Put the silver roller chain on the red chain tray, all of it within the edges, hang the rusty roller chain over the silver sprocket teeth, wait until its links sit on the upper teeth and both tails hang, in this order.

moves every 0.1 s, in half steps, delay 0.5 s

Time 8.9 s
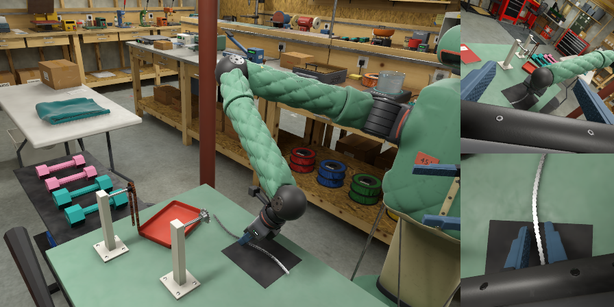C527 R514666437453583530553500585022e502565528 L592586383403510523518467592110e729654315

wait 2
R502490502
R502478502
R502462502
R500450502e506478503
R500432500e509470507
R500418500e511466511
R500408502e513464513
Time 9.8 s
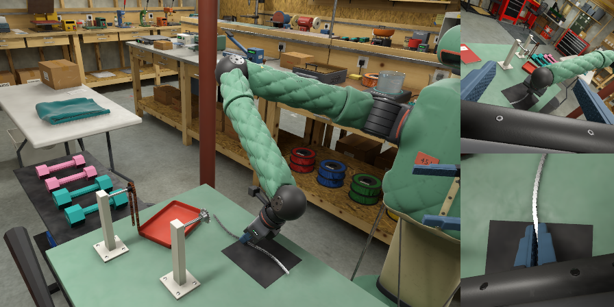C527 R514665437453583530553500585005e502564528 L592586383403510523518467592110e729654315

R500400502
R500394500
R496398500
R484406502e514466515
R468420505e514472515
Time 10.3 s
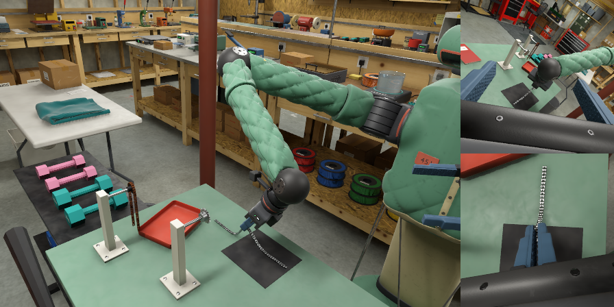C527 R514650437453583530553500585005e505556533 L592586384403510523518467592110e729654315

R450434505502500502500
R434450507
R418468506500500504500
R402482508500500504500
R392492509e494514505
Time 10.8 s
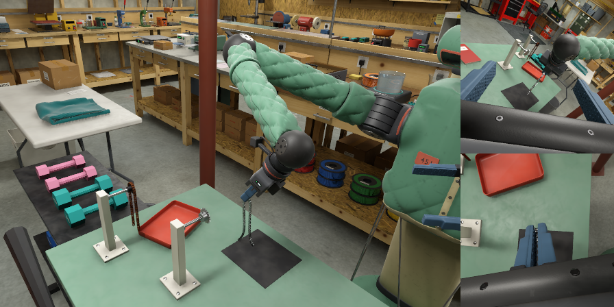C527 R511625437453583529553500585005e509547540 L592586384403510523518467592110e729654315

R390500509500498504500e494514501
R392502509500498504500e493514495
R396502508502498504500
R406500505
R414502507500500504500
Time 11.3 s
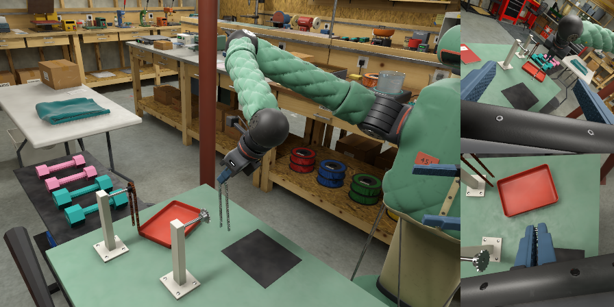C527 R494616438452582530553500585005e510548545 L592586383403510523518467592110e729654315

R432502505
R450500503500498504500
R468498501
R482496502
R492496501
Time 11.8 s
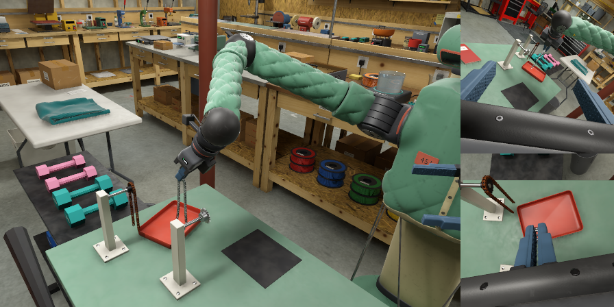C527 R464617440451581531553499585005e508552547 L592586384403510523518467592110e729654315

hold
hold
hold
hold
hold
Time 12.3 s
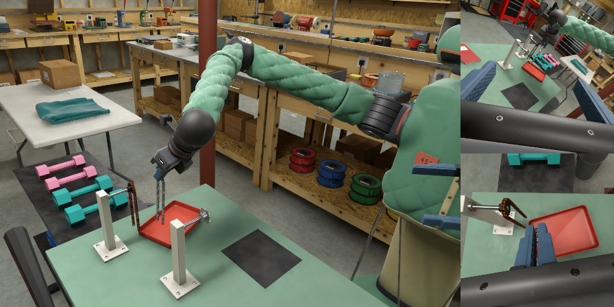C527 R454618440449580531552500585005e508553546 L592586384403510523518467592110e729654315

R504496502
hold
R504496500
hold
hold
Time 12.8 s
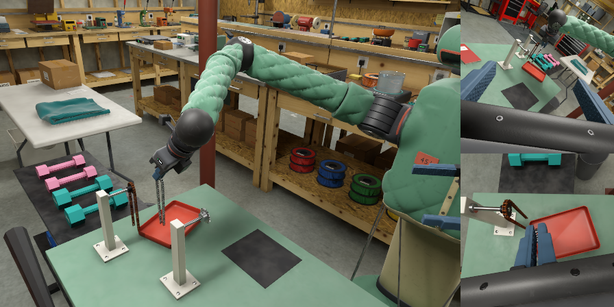C527 R454618440449580531552500585005e508553546 L592586384403510523518467592110e729654315

hold
hold
hold
hold
hold
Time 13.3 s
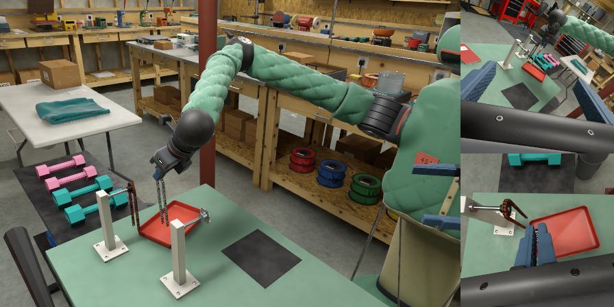C527 R454618440449580531552500585005e507553546 L592586384403510523518467592110e729654315

hold
hold
hold
hold
hold
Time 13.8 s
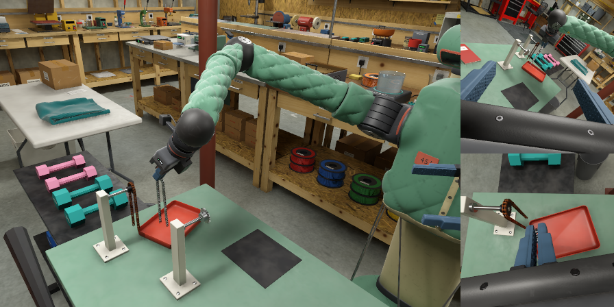C527 R454618440449580531552500585005e507553546 L592586384403510523518467592110e729654315

hold
hold
hold
R504516504e496504484
R505536508e495510486
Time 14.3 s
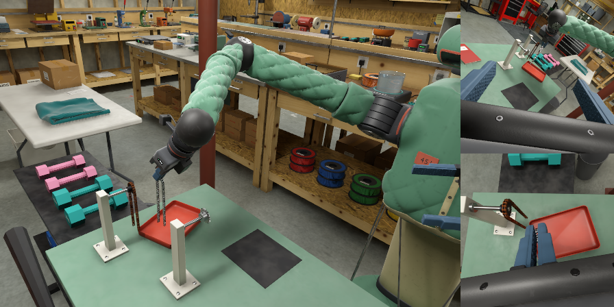C527 R454618440449580531552500585005e508553546 L592586384403510523518467592110e729654315

R507552511
R508558515
R513560525
R518558534e486556522
R524558540e487560527
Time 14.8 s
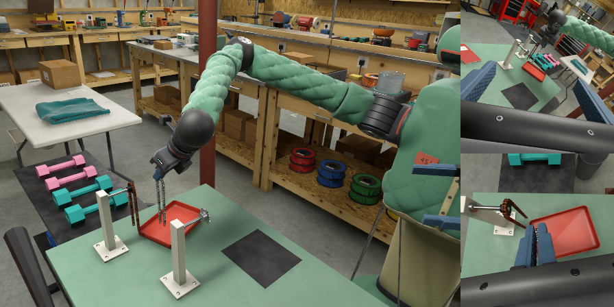C527 R454620440449580531552500585005e507553546 L592586384403510523518467592110e729654315

R522558542
R522554538
R524558540
R524556540
R522556540e496542522
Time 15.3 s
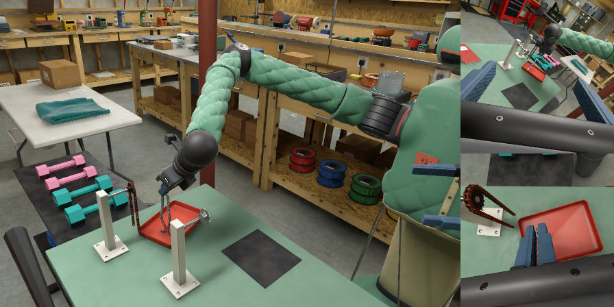C527 R457636446449580531552500585005e505564552 L592586384403510523518467592110e729654315

R522554540e497552526
R522554540
R517544532
R515532525500500500516
R509514511
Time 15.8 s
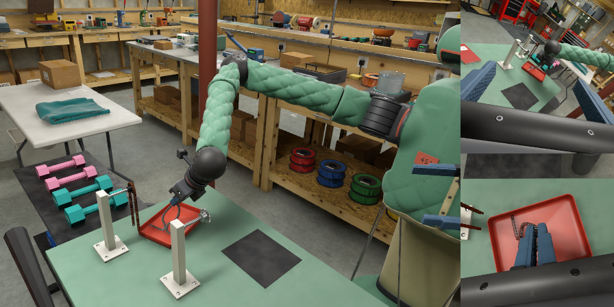C527 R462651456449580531552500585005e505573561 L592586384403510523518467592110e729654315

R504502504
hold
hold
hold
R500476496500502500500
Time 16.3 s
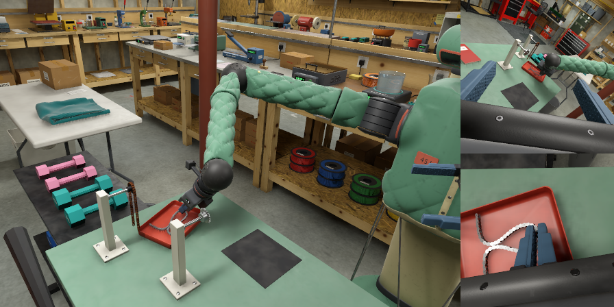C527 R466663465449580531552500585006e506580568 L592586384403510523518467593110e729654315

R497452492500504500500
R492426485500508500503e498472478
R488408481500510500504e497466472
R486396479500510500500e499458470
R486396481500510500500
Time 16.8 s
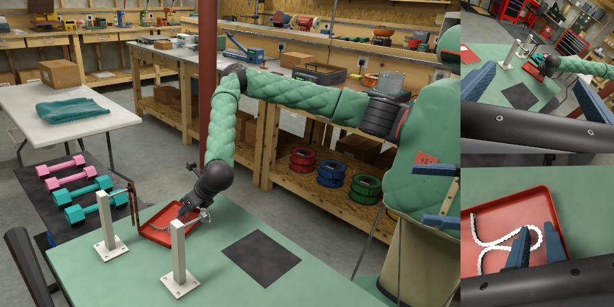C527 R466662465449580531553500585021e506580568 L592586384403510523518467592110e729654315

R484396480500510500500
R481398474500510502504
R472408463502512502500e494460438
R461416448500512500500e492458418
R451440435500512500500
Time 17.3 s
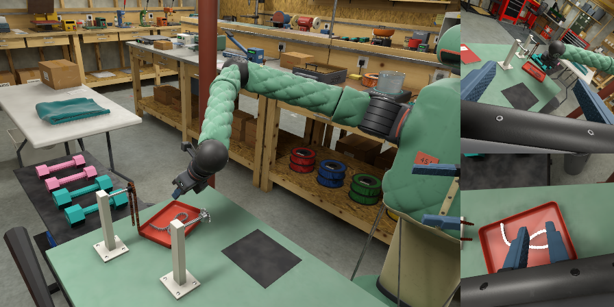C527 R463643461452580535558500581025e506573565 L592586384403510523518467592110e729654315

R445462429500512500500
R444480427500512502500
R447490433500510502500
R459496448500508502500e495498410
R472498465
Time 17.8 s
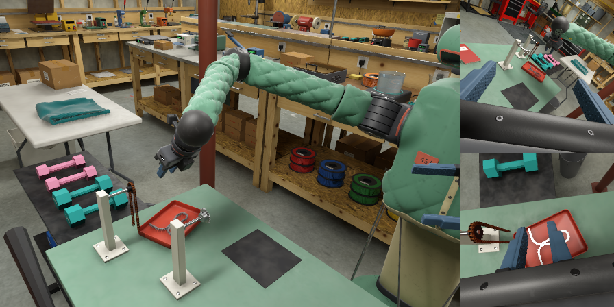C527 R453619449456581540567500574029e505562550 L592586384403510523518467593110e729654315

R488496483500502502500
R498496496 L502496504
hold
hold
L502498500
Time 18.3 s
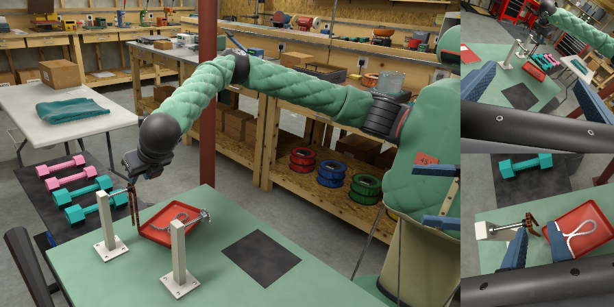C527 R441617434460580544573499568029e504560530 L592586383403510523518467592110e729654315

hold
hold
hold
hold
R497508506500500500495
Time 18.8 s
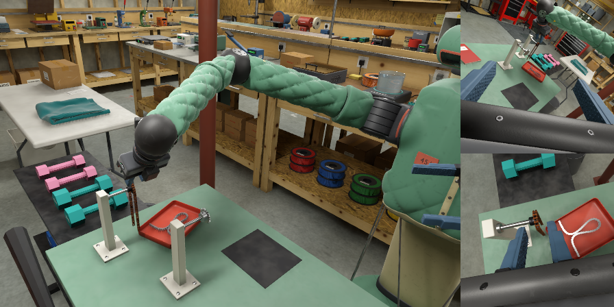C527 R440617433459580544573500568029e504560529 L592586384403510523518467593110e729654315

R491518509500500500493
R489524511
R491518511
R493514511
R495508509
R499504506
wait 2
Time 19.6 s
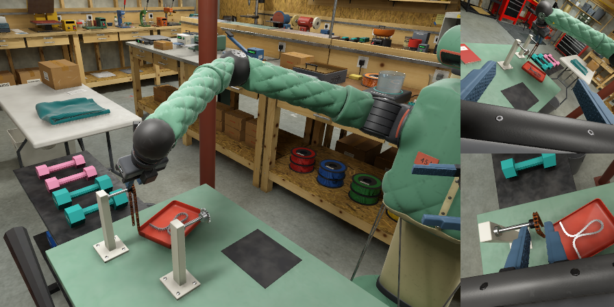C527 R438621434459580544573500568022e503562530 L592586384403510523518467592110e729654315

R502496500500500500478
hold
hold
hold
hold
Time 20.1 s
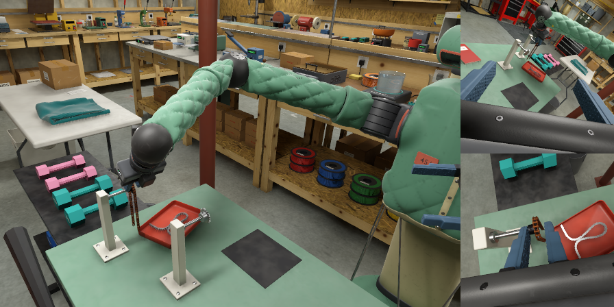C527 R437623436459580544573500568022e503563531 L592586384403510523518467592110e729654315

hold
hold
hold
R504496498
hold
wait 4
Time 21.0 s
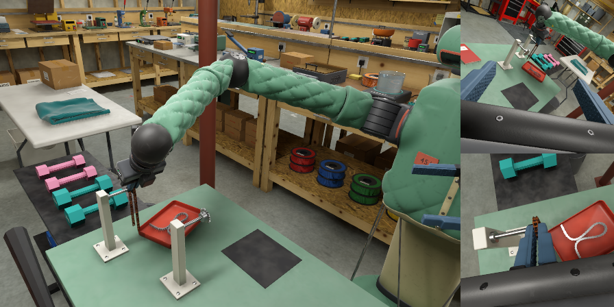C527 R437623436459580544573500568005e503563531 L592586384403510523518467592110e729654315

R504488500
R502480500
R502472500
R502464502
R502450502
R502440504
R502432502
R500422502e508474483
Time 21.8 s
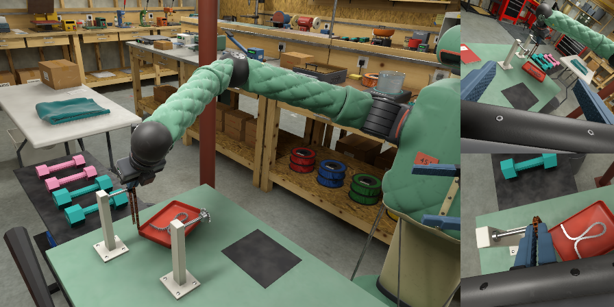C527 R437621435459580544573500568005e503562530 L592586384403510523518467592110e729654315

R500414502e510468481
R504412502e510470479
R510412497e512470477
R515412492
R528426483e513468467
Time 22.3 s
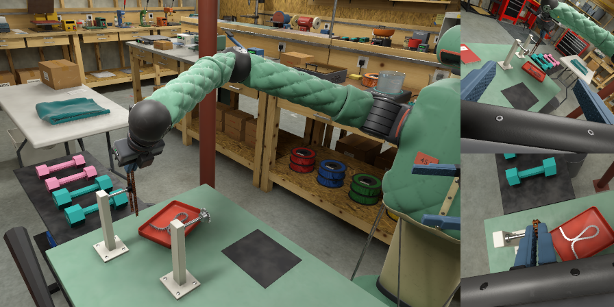C527 R437606436459580544573500568005e505557531 L592586384403510523518467592110e729654315

R542438474e520454464
R557454464498500500500e520456460
R572464455498500498500e516468458
R583482447498500496500e515470454
R591492443498500496500e521462446
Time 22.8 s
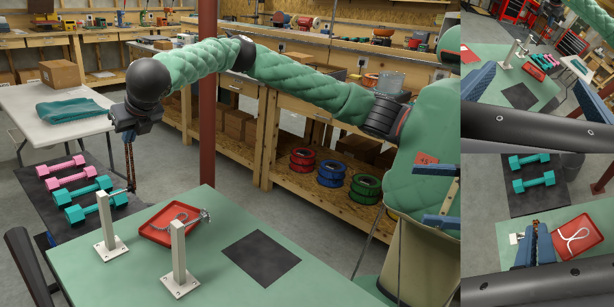C527 R440585434459580544573500568005e508547529 L592586384403510523518467592110e729654315

R593498442e519472446
R593498442498500498500e514482444
R585498445498500496500e520472444
R570496455e523470449
R559496464498500498500e518482456
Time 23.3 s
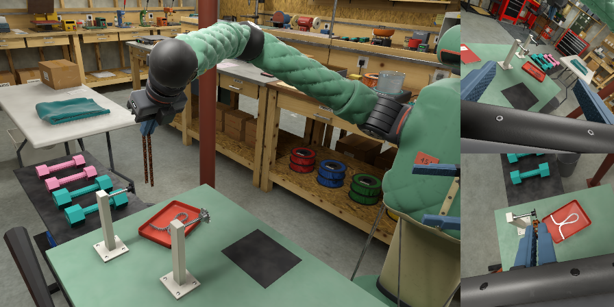C527 R457579422460581543573500568005e514536522 L592586384403510523518467592110e729654315

R548498473498500498500e508496463
R530498483
R517498492
R508498499
hold
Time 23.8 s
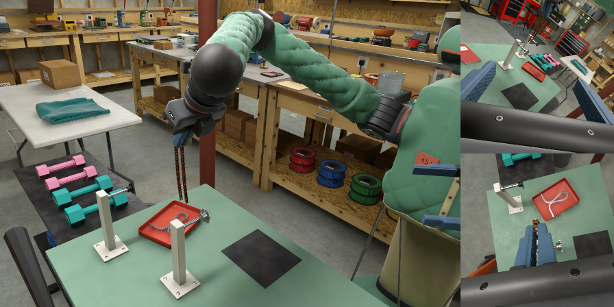C527 R477579409461582541573500569005e519528512 L592586383403510523518467592110e729654315

hold
R500498502
hold
hold
R500498504
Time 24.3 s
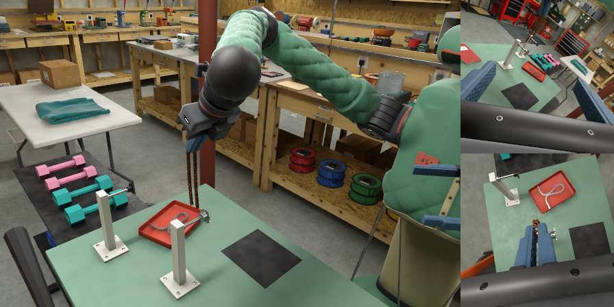C527 R482579406462583541573500568005e520527510 L592586383403510523518467592110e729654315

R499498506
hold
R500498504
hold
hold
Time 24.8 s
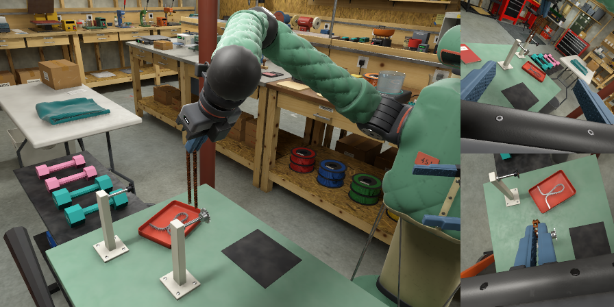C527 R482579406462583541573500569005e520527510 L592586383403510523518467592110e729654315

hold
hold
hold
hold
hold
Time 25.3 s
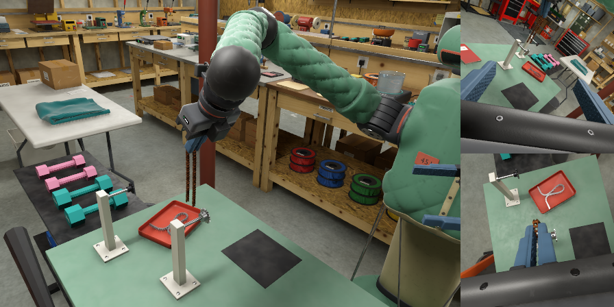C527 R482579406462583541573500568005e520527510 L592586383403510523518467592110e729654315

hold
hold
hold
hold
hold
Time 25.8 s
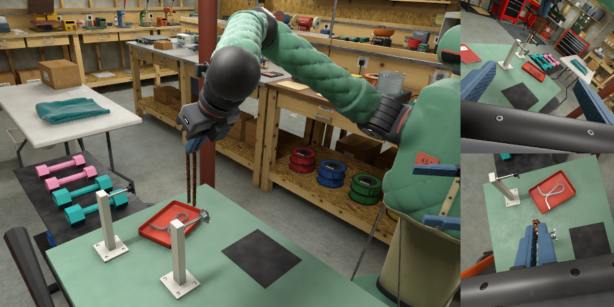C527 R482579406462583541573500568005e520527510 L592586383403510523518467592110e729654315

hold
hold
hold
hold
hold
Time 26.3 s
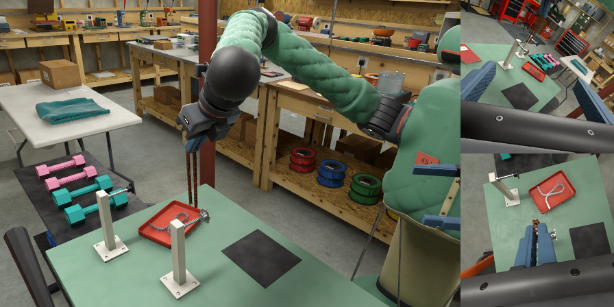C527 R482579406462583541573500568005e520527510 L592586383403510523518467592110e729654315

hold
hold
hold
hold
hold
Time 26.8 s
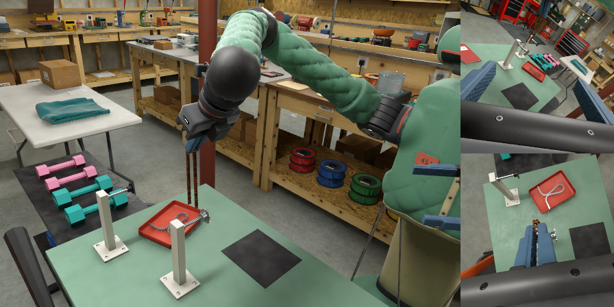C527 R482579406462583541573500568005e520527510 L592586383403510523518467592110e729654315

hold
hold
hold
R503498506
R503500508498500498500
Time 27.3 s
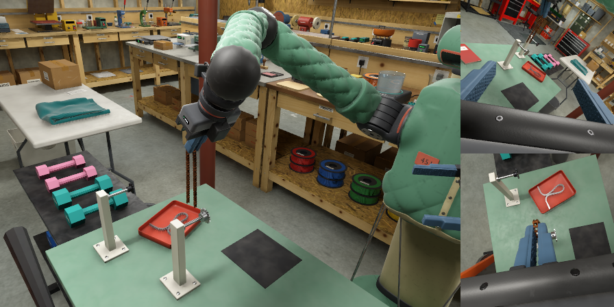C527 R482579406462583541573500568005e520527510 L592586383403510523518467592110e729654315

R505500512487500489500
R507500513478500480500
R508500519471500475500
R510502519471500473500
R512502519469500471500
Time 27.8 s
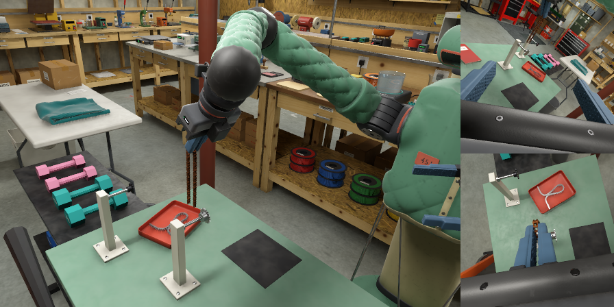C527 R482579407462583541573500569005e520528511 L592586383403510523518467592110e729654315

R512504517471500473500
R512508515471502473500
R511514511473500475500e482540536
R513514505482500484500
R514516499
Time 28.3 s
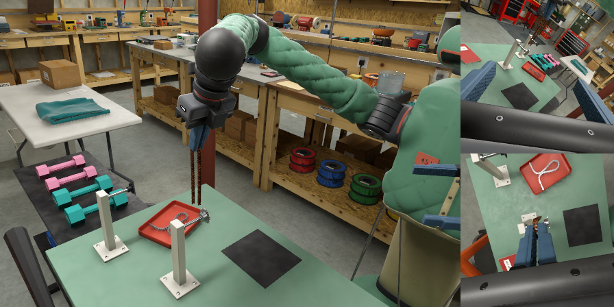C527 R484580410479595522573500569005e515533522 L592586384403510523518467592110e729654315

R517520492
R515526490
R513530491
R511534493
R508542495507500505500
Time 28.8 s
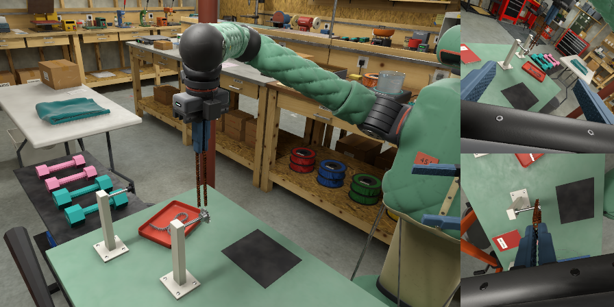C527 R487584412498600502573500568005e511543535 L592586384403510523518467593110e729654315

R504548498513500511500
R502552500518500516500
R500554502518500518500
R500554504522500522500e503492447
R502550504527500525500e508484437
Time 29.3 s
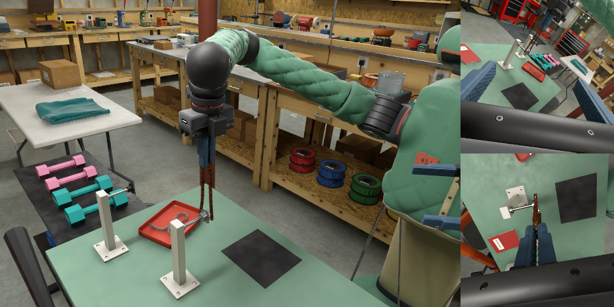C527 R489593410497600504573500568005e509545534 L592586384403510523518467592110e729654315

R504544502529500527500
R504544500529500527500
R502538498529500527500
R504534500527500525500
R504528500518500518500
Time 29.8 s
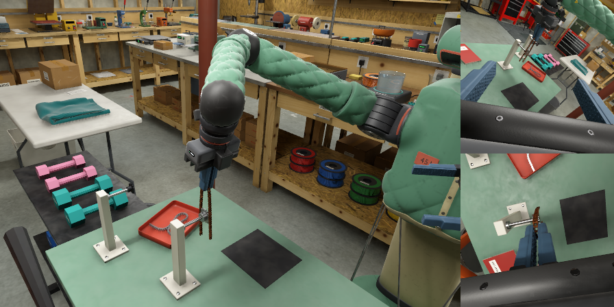C527 R489607410480595522573500568005e510543524 L592586384403510523518467592110e729654315

R504526500509500509500
R502522502
R502514502
R502508502
R502506500
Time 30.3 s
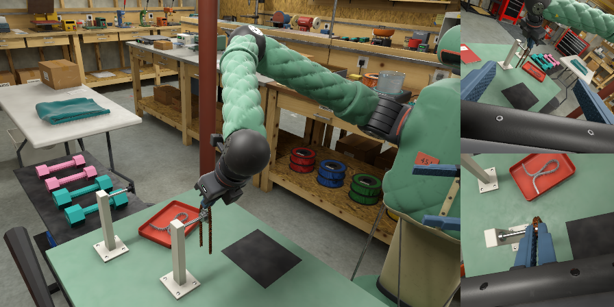C527 R490618409460581542573500568005e513540509 L592586383403510523518467592110e729654315

hold
hold
hold
hold
R502498502500500500517
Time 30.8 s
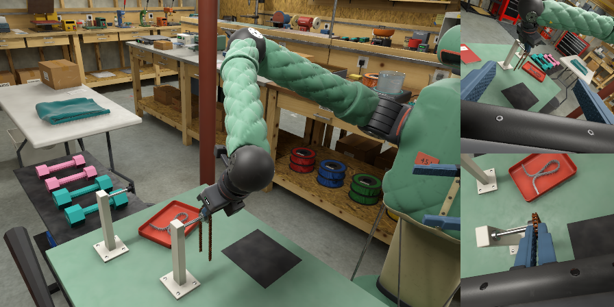C527 R490622409459580544573500568005e512542507 L592586383403510523518467592110e729654315

hold
hold
hold
R502494502
R508482495
R515468488500500500511
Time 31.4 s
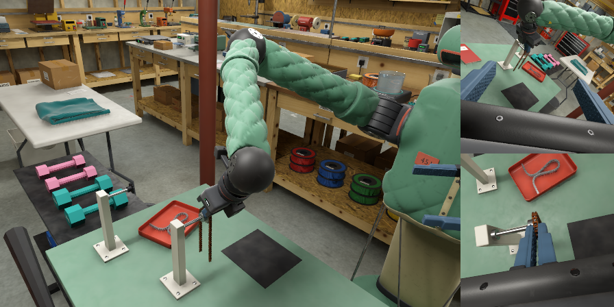C527 R490622409459580544573500568015e512542507 L592586383403510523518467592110e729654315

R520452482e513482471
R524442477500500500526e517478468
R527428473e521474468
R527422473500500500527e521476468
R526420475e521474468
